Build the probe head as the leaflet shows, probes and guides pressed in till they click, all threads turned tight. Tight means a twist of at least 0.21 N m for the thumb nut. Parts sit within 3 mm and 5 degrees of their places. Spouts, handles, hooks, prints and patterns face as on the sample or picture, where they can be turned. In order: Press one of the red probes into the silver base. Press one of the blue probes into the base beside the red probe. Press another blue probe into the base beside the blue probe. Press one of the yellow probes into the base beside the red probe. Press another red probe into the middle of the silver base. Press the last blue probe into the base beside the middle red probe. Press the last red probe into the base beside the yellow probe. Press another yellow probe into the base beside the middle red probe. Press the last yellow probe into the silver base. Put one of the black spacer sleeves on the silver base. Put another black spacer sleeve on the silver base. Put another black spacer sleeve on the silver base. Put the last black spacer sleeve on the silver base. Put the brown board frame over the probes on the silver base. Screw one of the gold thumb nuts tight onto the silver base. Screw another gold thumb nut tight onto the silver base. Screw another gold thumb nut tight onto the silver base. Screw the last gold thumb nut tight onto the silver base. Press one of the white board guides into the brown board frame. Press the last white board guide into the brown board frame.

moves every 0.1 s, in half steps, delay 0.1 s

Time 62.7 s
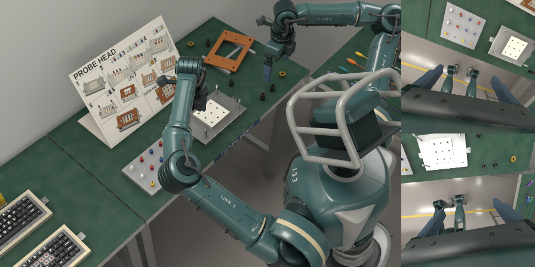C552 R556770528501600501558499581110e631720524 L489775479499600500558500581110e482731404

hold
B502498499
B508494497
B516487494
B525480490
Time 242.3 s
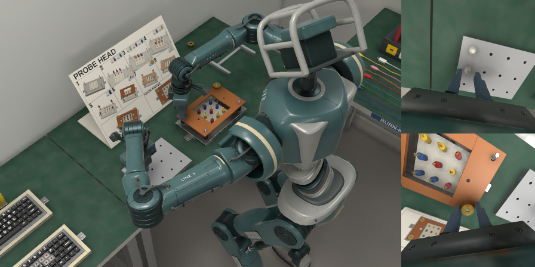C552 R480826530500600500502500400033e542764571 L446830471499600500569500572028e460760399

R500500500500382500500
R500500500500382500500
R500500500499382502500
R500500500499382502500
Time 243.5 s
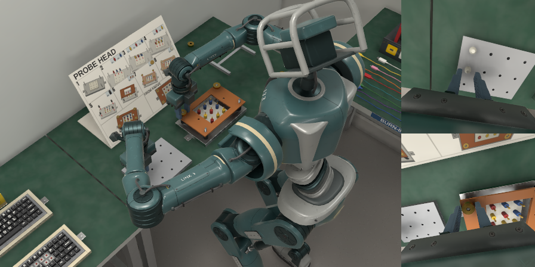C552 R480826530500600500557500582033e542765572 L446830471499600500569500572028e460760399

R500500500499390502467
R500500500500430500500
R500500500500478500500
hold
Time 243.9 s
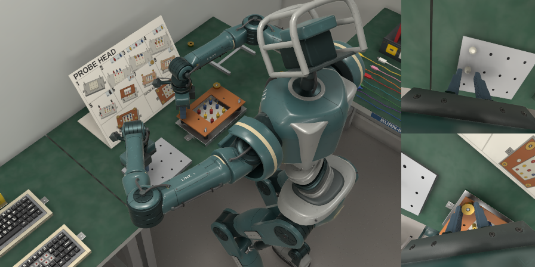C552 R480826531500600500490500600027e542765572 L446830472499600500569500572028e460760399

R499500496500502500500
hold
hold
hold
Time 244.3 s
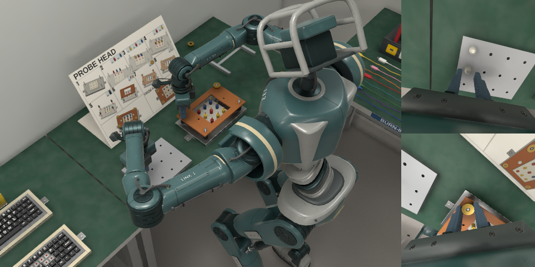C552 R480826531500600500490500599026e542765572 L446830472499600500569500572028e460760399

hold
R499500496500524500500
R499500496500550500500
R501500496500580500500
R501500496498602499500
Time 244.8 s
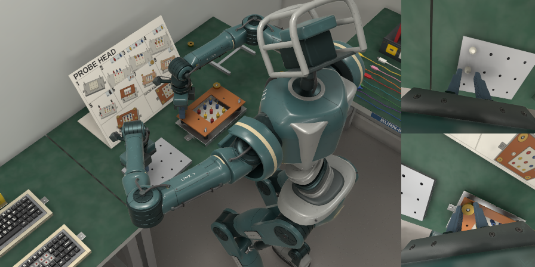C552 R479826531500600500512500599025e542765571 L446830471499600500569500572028e460760399

R501500496498614499500
R501500496498616499500
R501500496498616499500
R501500496498616499500
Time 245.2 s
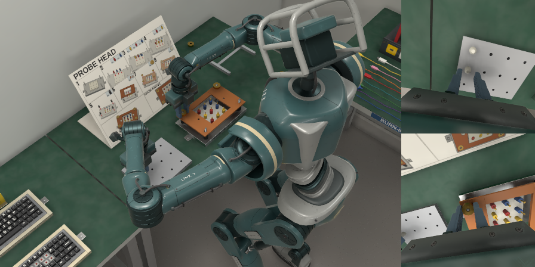C552 R479826531500600500579500561025e542765572 L446830471499600500569500572028e460760399

R501500496498616499500
R501500496499618498500
R501500496499616498500
R501500496498616499500
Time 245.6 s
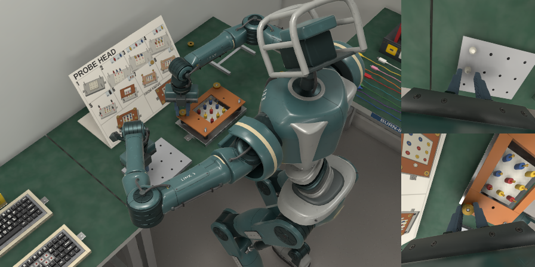C552 R479826531500600500599500486025e542765572 L446830471499600500569500572028e460760399

R501500496498616499500
R501500496499616498500e499492498 Le500502500
R501500496499616498500
R501498496498616499500
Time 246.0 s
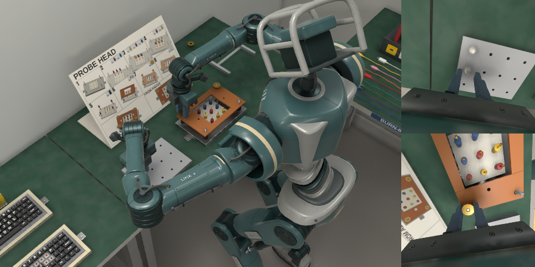C552 R480826531500600501557501418025e542764572 L446830472499600500569500572028e460760399

R501498496498614499500
R501498496498614499500
R501498496498614499500
R501498496498614499500
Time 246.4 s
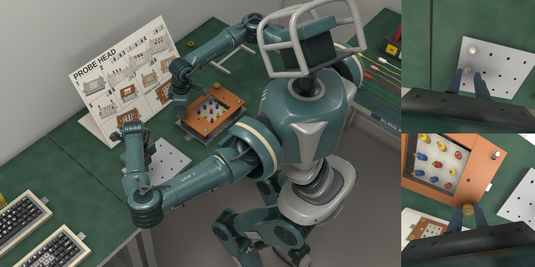C552 R480826531499600501481501402025e542763571 L446830472499600500569500572028e460760399

R501498496498616499500
R501498496498616499500
R501498496498614499500
R501498496498614499500
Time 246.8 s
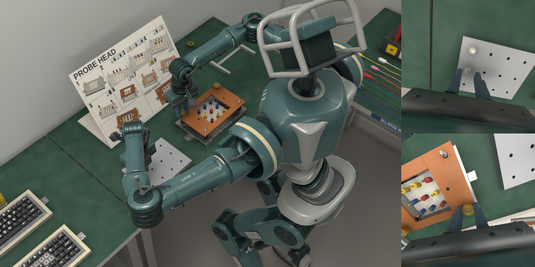C552 R479827531500600501415500447025e542763571 L446830472500600500569500572028e460760399

R501498496498614499500
R501498496498616499500
R501498496498616499500
R501498496498608499510
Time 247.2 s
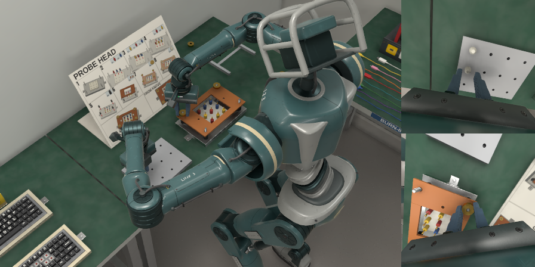C552 R479827531500600501403500524025e542762571 L446830471500600500569500572028e460760399

R501498496498562499508
R501498498498510499500
R500500500498450499500
R500500500498408499500
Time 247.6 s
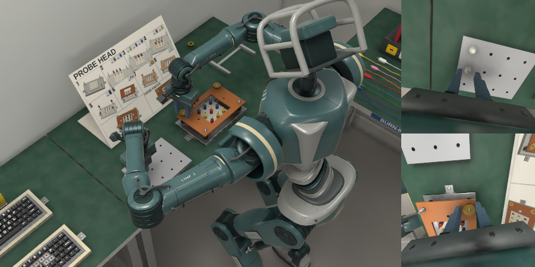C552 R480826530500600500415500553033e542762571 L446830471499600500569500572028e460760399

R500500500499386502500
R500500500499384502500
R500500500499382502500
R500500500500384500500
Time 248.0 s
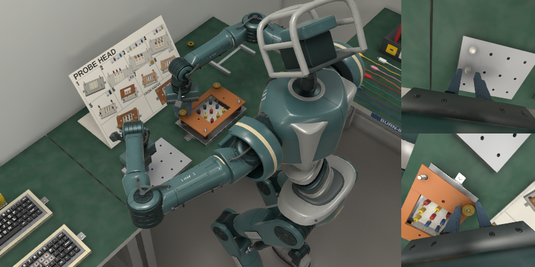C552 R480826530500600500403500477033e542763571 L446830471499600500569500572028e460760399

R500500500502382501500
R500500500499380502500
R500500500499382502500
R499500502499384502500
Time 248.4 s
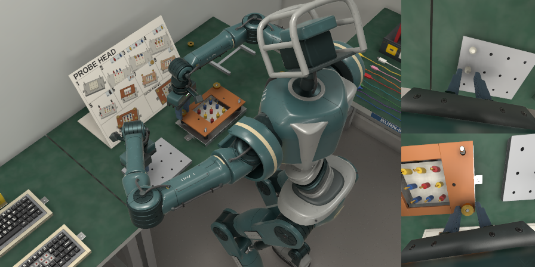C552 R480826530500600500452500412033e542763571 L446830471499600500569500572028e460760399

R500500500500382500500
R500500500500382500500
R500500500499382502500
R500500500499382502500
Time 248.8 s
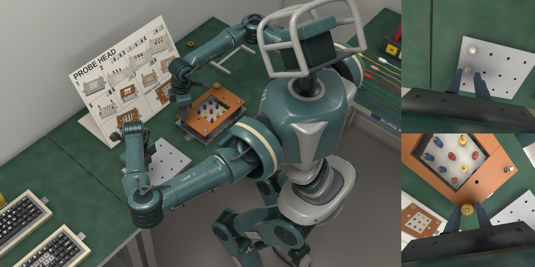C552 R480826530500600500533500406033e542764571 L446830471499600500569500572028e460760399

R500500500499384502500
R500500500500384500500
R500500500500384500500
R500500500499384502500
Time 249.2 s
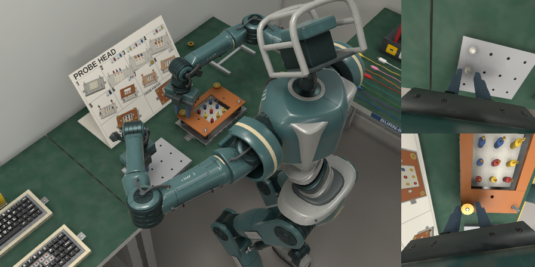C552 R480826530500600500592500461033e542764572 L446830471499600500569500572028e460760399

R500500500499382502500
R500500500499382502500
R500500500500382500500
R500500500500382500500
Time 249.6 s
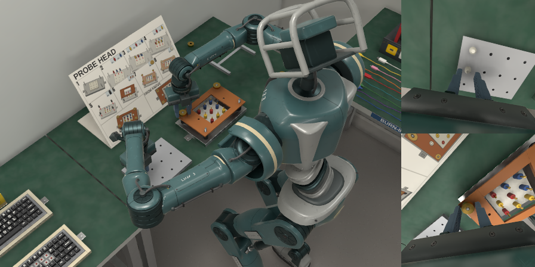C552 R480826530500600500590501543033e542765572 L446830471499600500569500572028e460760399

R500500500500384500500
R500500500499382502500
R500500500499382502500
R500500500499390502467
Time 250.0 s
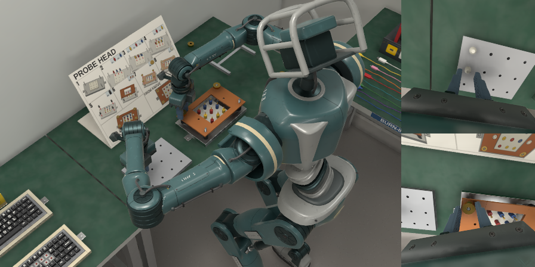C552 R480826530500600499529501596033e542765572 L446830471499600500569500572028e460760399

R500500500502432501500
R499500498500476500500
hold
hold
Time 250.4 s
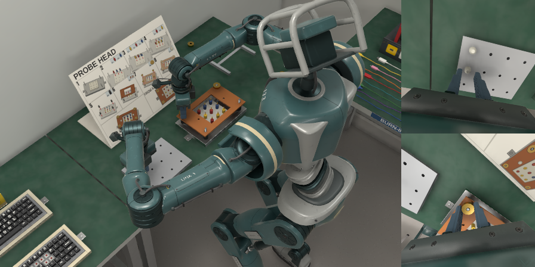C552 R480826531500600500489500599027e542765572 L446830472499600500569500572028e460760399

R499500496500524500500
R499500496500552500500
R499500496500580500500
R499500498500602500500
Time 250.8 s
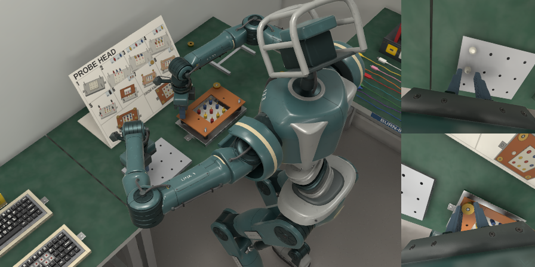C552 R480826531500600500512500599027e542765572 L446830472499600500569500572028e460760399

R499500498500614500500
R499500498500616500500
R499500498501616498500
R499500498501614498500
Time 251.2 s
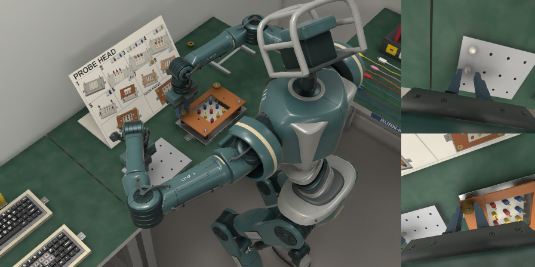C552 R480826530500600500579500561027e542765572 L446830471499600500569500572028e460760399

R501500498501616498500
R501500498500614500500
R501500498498614499500
R501500498498614499500
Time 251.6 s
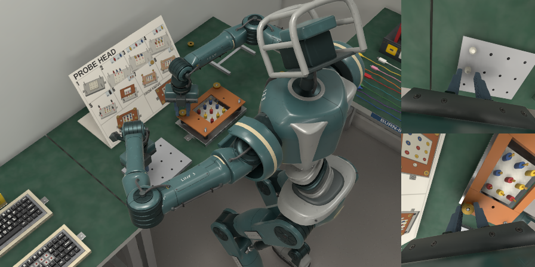C552 R479826530500600500599500485027e542765572 L446830471500600500569500572028e460760399

R501500498499612498500
R502500499499614498500
R502500499499616498500
R502500499499612498500e499490498 Le500502500
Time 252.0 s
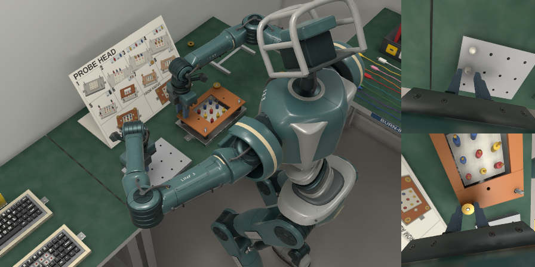C552 R479826531499600500557501418027e542765572 L446830471500600500569500572028e460760399

R503498497499614498500
R503498497499612498500
R503498497499612498500
R503498497499614498500
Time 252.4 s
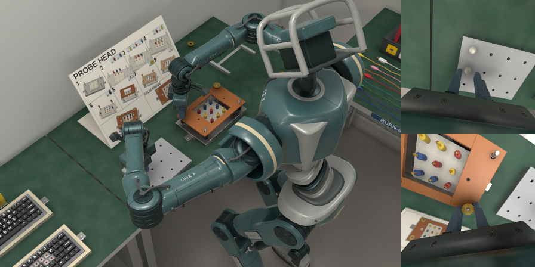C552 R479826531499600501480500402027e542763571 L446830472500600500569500572028e460761399

R503498497499614498500
R504498495499614498500
R504498495499614498500
R502498494499614498500
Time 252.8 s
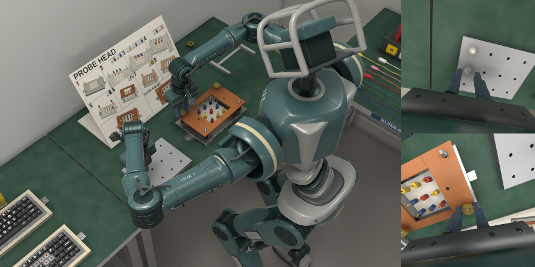C552 R479827531500600501415500447027e542762571 L446830472499600500569500572028e460761399

R502498494499614498500
R502498494499614498500
R502498494498612499500
R502498494498606499510
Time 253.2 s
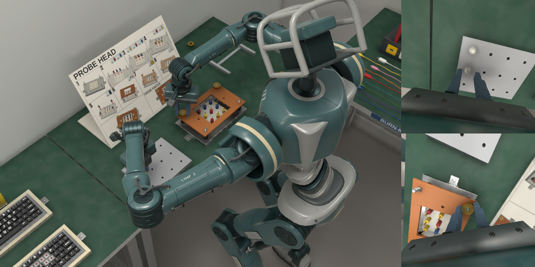C552 R480827531500600501403500524027e542762571 L446830472499600500569500572028e460761399

R500498494498562499506
R501498498501506498500
R499500502500448500500
R499500502500408500500
